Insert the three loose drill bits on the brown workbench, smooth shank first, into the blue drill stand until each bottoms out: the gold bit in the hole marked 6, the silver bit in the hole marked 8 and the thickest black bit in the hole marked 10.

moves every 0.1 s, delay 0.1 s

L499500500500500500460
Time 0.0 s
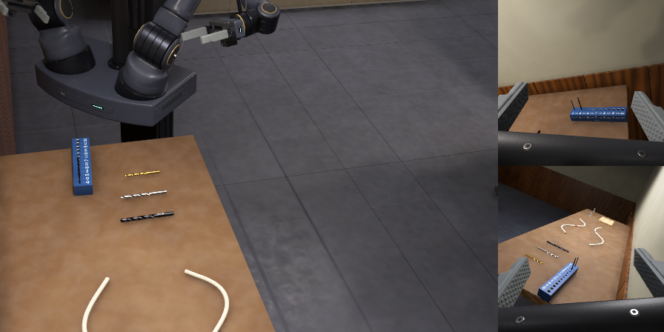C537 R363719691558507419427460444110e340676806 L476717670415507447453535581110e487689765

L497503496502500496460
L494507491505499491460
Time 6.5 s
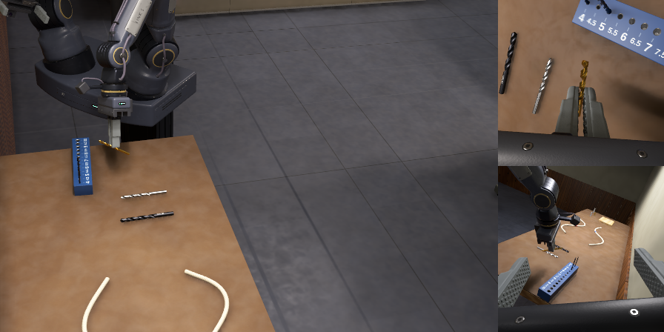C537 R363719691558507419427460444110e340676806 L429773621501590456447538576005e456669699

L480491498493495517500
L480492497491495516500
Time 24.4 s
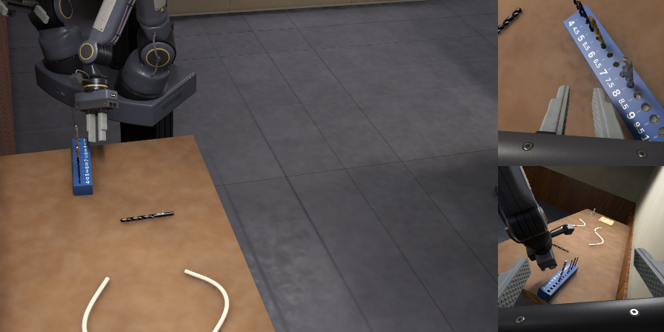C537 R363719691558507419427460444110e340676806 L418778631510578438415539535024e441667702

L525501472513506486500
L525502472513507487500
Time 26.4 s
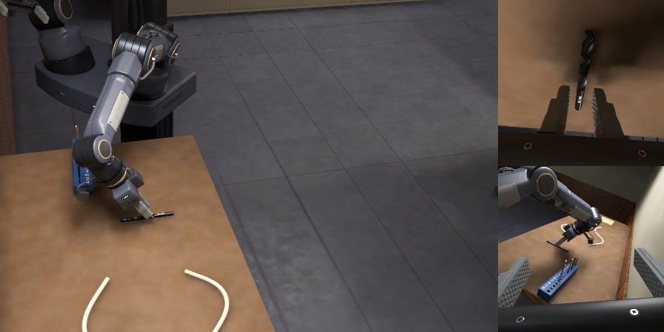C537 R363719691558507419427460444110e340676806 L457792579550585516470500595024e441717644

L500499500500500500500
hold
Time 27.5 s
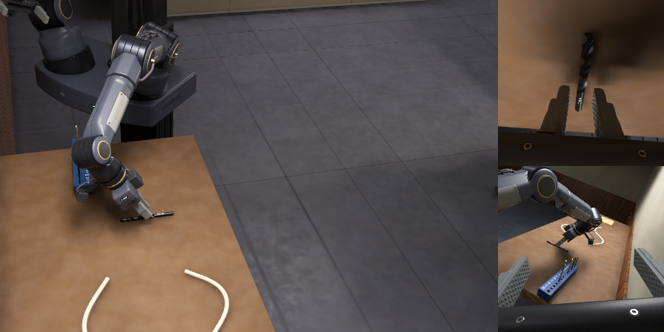C537 R363719691558507419427460444110e340676806 L456792579550585516470500595024e441718643

L498508501500501500500
L499509501
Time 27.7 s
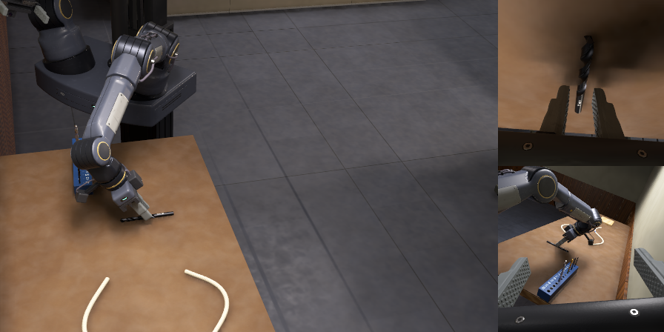C537 R363719691558507419427460444110e340676806 L456793579550585516470500595024e441718643

L500506501
L500503501
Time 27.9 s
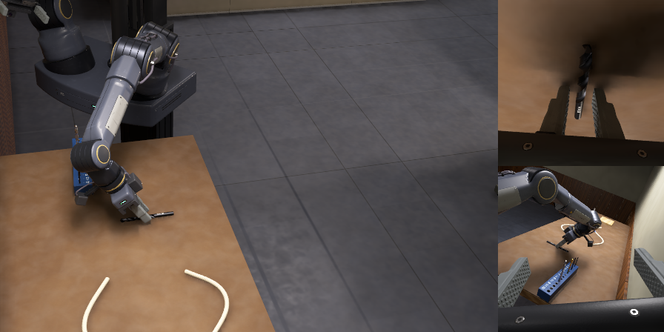C537 R363719691558507419427460444110e340676806 L456795579551585516471500596024e441719643

hold
L500500501500500500476
hold
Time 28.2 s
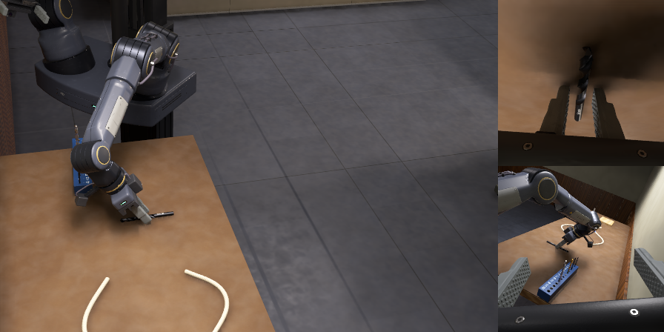C537 R363719691558507419427460444110e340676806 L456795579551585515471500596024e441720643

hold
hold
hold
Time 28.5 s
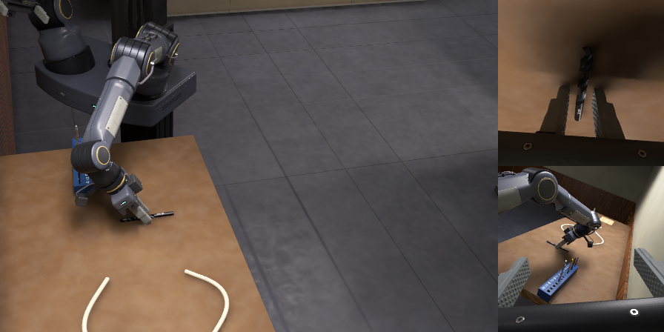C537 R363719691558507419427460444110e340676806 L456795579551585515471500596019e441720643

hold
hold
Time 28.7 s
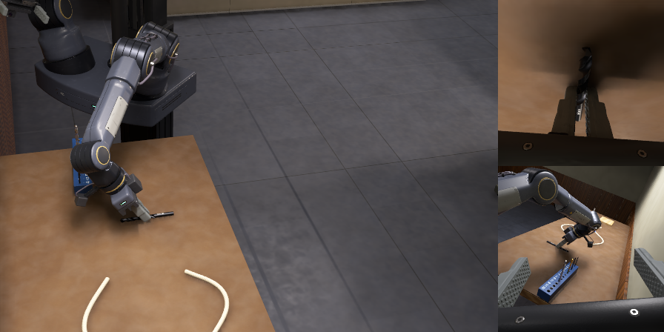C537 R363719691558507419427460444110e340676806 L456795579551585515471500596009e441720643

hold
L500492502497499500500
L500484502494497500500
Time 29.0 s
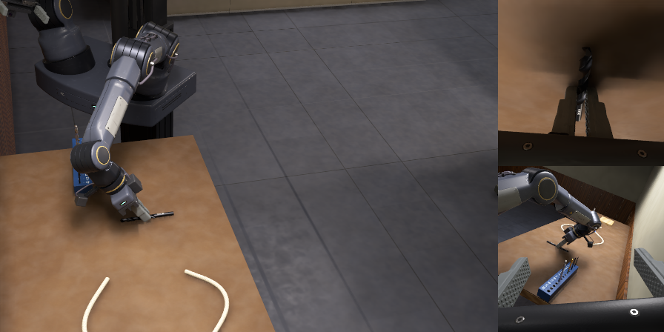C537 R363719691558507419427460444110e340676806 L456795579551585515471500596009e441720643

L497479506489495501500
L493481511485494502500
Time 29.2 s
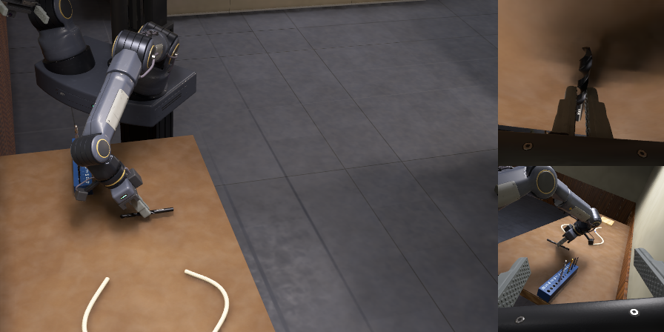C537 R363719691558507419427460444110e340676806 L456791579550586511468506595009e441715644

L490480515482493502500
L488481517482492502500
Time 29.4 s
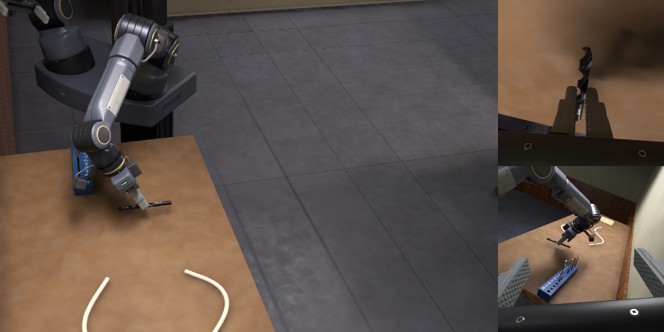C537 R363719691558507419427460444110e340676806 L454787582548587503463517591009e443706649

L485481520483492503500
L483482523484493504500e500465531
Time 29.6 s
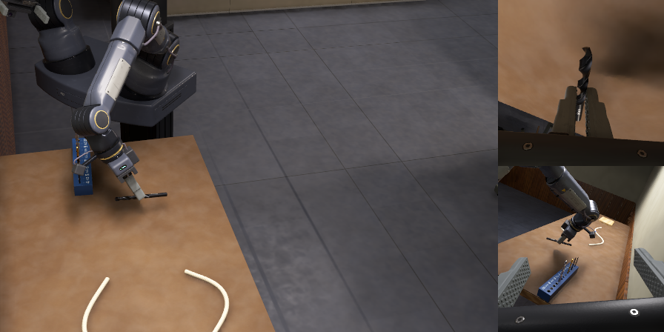C537 R363719691558507419427460444110e340676806 L451783586547588493457529586009e443697655

L480483526483493506500e500466534
L478483529483493507500
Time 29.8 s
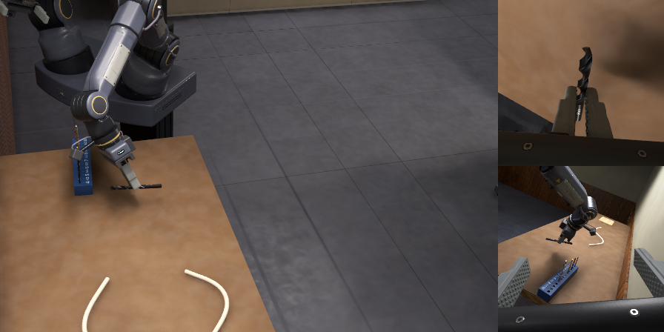C537 R363719691558507419427460444110e340676806 L447779591544588485452538579009e444690662

L477484532484493508500
L475485533485492509500
